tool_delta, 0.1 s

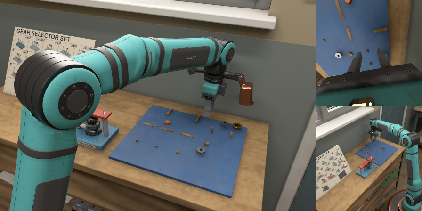R 198 523 833, -1 100 0, 37 1 93, 44. Base. Camera 619, 1 52 85, 100 -3 0

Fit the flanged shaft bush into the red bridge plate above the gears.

R434533513500499500500 B500500500
